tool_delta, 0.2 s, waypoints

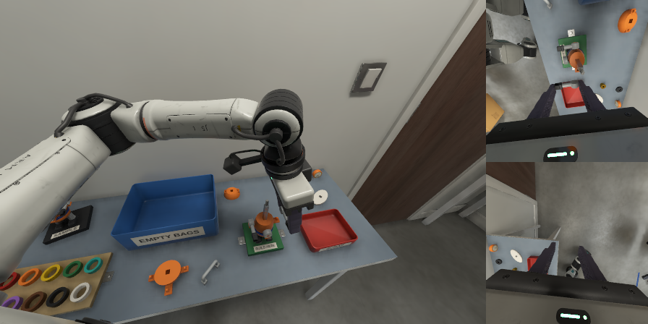R 518 272 155, 0 100 0, 12 0 -99, 58. L 108 348 216, 23 97 4, -18 0 98, 59. Base. Head 13 40. Camera 523, 0 64 77, 100 0 0

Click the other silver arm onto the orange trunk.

R499500500 L511501538500499500487 B500500500
